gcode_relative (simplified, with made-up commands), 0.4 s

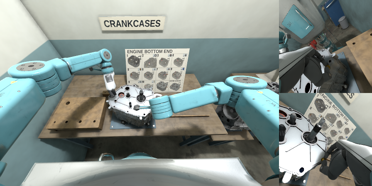R 379 -92 184, 0 1 -100, 95 -32 0, 1, tips 17 34 106, 19 56 108, 7 45 63. L 479 157 184, 0 -1 -100, 93 36 0, 1, tips 18 -34 107, 19 -56 108, 7 -45 64. Base. Camera 123 -2 653, 61 -1 -79, -2 -100 0

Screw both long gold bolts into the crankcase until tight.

T1 G91 G1 X-1.2 Y-0.2 Z0.0 A0.1 B-0.1 C-6.6 S0.0
T2 G91 G1 X-0.5 Y0.1 Z-0.1 A-0.1 B0.5 C-6.6 S0.2
